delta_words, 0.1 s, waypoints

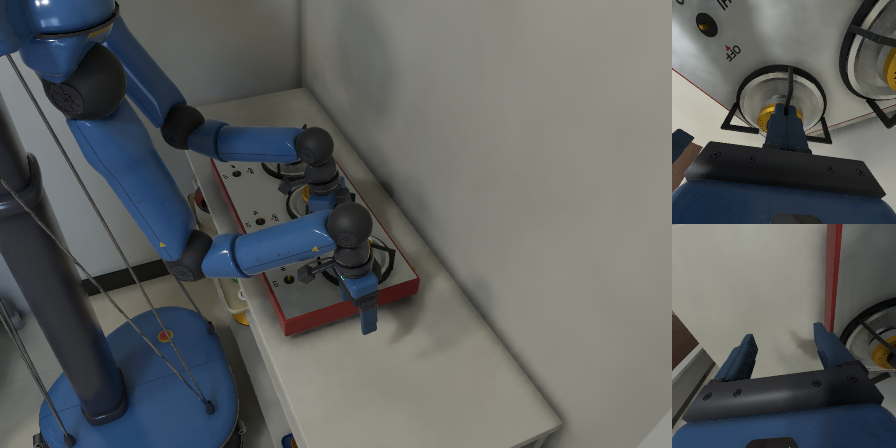R 74 860 680, 12 99 -2, -40 6 91, 80. L 33 866 899, 23 97 -9, 36 0 93, 4. Base. Camera 1007, 2 68 73, 100 -4 0

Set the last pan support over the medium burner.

R down 1 tipaway 0 L left 1 down 1 tipaway 0 open 15 B500499500
